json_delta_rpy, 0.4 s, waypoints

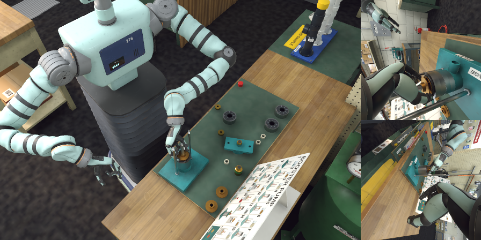R 398 -308 163, 55 -15 -82, 26 97 0, 32, tips 12 8 104, 12 70 106, 5 37 62. L 467 -45 127, 66 12 -74, -17 98 0, 25, tips 13 -14 105, 12 -65 106, 5 -38 53. Base. Camera 949 -385 1144, -48 35 -80, 64 76 -5

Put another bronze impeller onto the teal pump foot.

{"right": {"position": {"x": 0.1, "y": 0.0, "z": 0.0}, "thumb": {"thumb_x": -0.3, "thumb_y": -0.3, "thumb_z": 0.0}, "index": {"index_x": 0.0, "index_y": -0.1, "index_z": 0.0}, "middle": {"middle_x": 0.0, "middle_y": 0.5, "middle_z": -0.4}}, "left": {"position": {"x": -21.6, "y": -1.8, "z": 11.2}, "grip": 0.37, "thumb": {"thumb_x": -0.1, "thumb_y": 2.9, "thumb_z": 0.1}, "index": {"index_x": 0.0, "index_y": -3.2, "index_z": 0.1}, "middle": {"middle_x": 0.0, "middle_y": 0.5, "middle_z": 0.4}}, "base": {"forward": -0.1, "left": -0.1, "turn_left": 0.0}}
